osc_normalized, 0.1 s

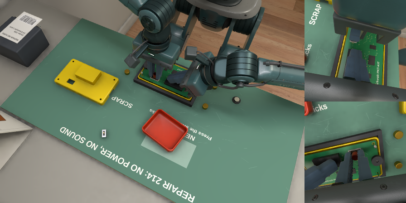R 396 -40 56, 1 0 -100, -1 -100 0, 11. L 389 11 55, 0 -72 -69, -100 0 0, 0. Base. Camera 756 134 617, -43 -22 -88, -46 89 0

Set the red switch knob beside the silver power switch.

[0.000, 0.003, 0.013, 0.000, 0.000, 0.000, 0.99, -0.004, -0.001, -0.013, 0.000, 0.000, 0.000, 1.00, 0.000, 0.000, 0.000]
